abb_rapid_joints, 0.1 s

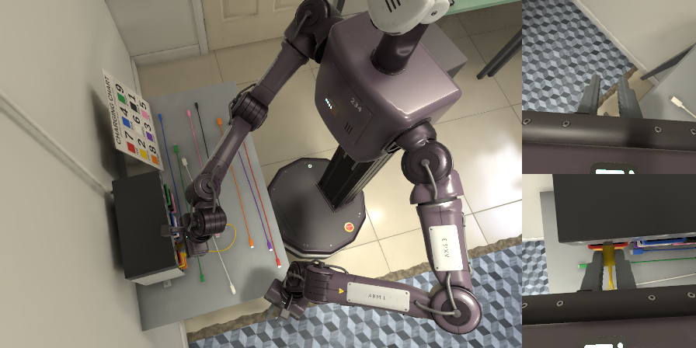R joints 48 -8 -40 61 -41 -86 92, 636 54 204, 45 -11 -89, -23 -97 0, 14. L joints 55 69 -84 110 -44 -52 140, 498 349 120, 52 28 -81, 48 -88 0, 21. Torso joints 811. Base. Camera 566 312 1255, -21 -30 -93, -88 48 4
T_ROB_R: MoveAbsJ [48.1,-7.8,-39.5,61.5,-40.9,-85.5,91.8], vmax, fine, tool0;
T_ROB_R: g_MoveTo 14.1;
T_ROB_L: MoveAbsJ [54.7,68.8,-83.8,109.9,-43.8,-51.5,140.0], vmax, fine, tool0;
T_ROB_L: g_MoveTo 21.2;
Set_torso [811.4];
Set_base [0.0,0.0,0.0];

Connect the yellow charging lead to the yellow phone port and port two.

T_ROB_R: MoveAbsJ [50.2,-7.6,-40.7,58.4,-39.5,-83.0,91.0], vmax, fine, tool0;
T_ROB_R: g_MoveTo 0.3;
T_ROB_L: MoveAbsJ [54.8,68.4,-83.8,109.3,-44.0,-51.3,140.0], vmax, fine, tool0;
